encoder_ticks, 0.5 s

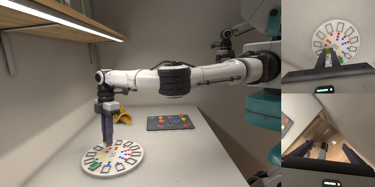R joints 152 26 -140 106 -39 71 -134, 407 -170 997, 0 0 -100, 0 -100 0, 128. L joints 89 85 -88 71 -96 90 -95, 378 665 839, -1 10 -100, -99 -15 0, 19. Torso joints 270. Camera -257 863 1165, 84 -49 -21, -52 -85 -8
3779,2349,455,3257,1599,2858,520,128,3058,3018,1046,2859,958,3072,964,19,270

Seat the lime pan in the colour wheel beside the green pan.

3779,2349,455,3257,1599,2858,520,128,3034,2997,1060,2636,968,3027,583,13,270
